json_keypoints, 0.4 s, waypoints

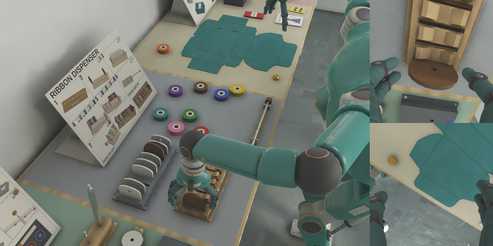R 379 -401 983, 0 0 -100, 57 -82 -1, 126, tips 0 -75 146, 12 74 147, -12 74 147. L 467 459 836, 0 0 -100, -100 -10 0, 92, tips 0 55 145, 12 -55 147, -12 -54 147. Base. Camera 284 1079 1750, 23 -69 -68, -95 -31 -1
{"right": {"points": [379.8, -402.0, 1103.2, 337.6, -341.6, 983.6, 421.3, -461.4, 982.8], "thumb": [0.0, -74.9, 145.6], "index": [11.5, 73.7, 146.7], "middle": [-11.5, 73.7, 146.7]}, "left": {"points": [467.8, 458.6, 955.8, 411.5, 453.8, 836.0, 523.4, 464.5, 835.7], "thumb": [0.0, 54.9, 145.5], "index": [11.5, -55.1, 146.6], "middle": [-11.5, -54.2, 147.1]}, "base": [0.0, 0.0, 0.000]}

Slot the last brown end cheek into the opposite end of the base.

{"right": {"middle": [-11.5, 73.6, 146.8]}, "left": {"points": [470.4, 457.3, 979.8, 414.5, 452.5, 860.0, 525.4, 463.1, 859.7], "thumb": [0.0, 54.0, 145.6], "index": [11.5, -54.7, 146.8], "middle": [-11.5, -54.6, 147.0]}}
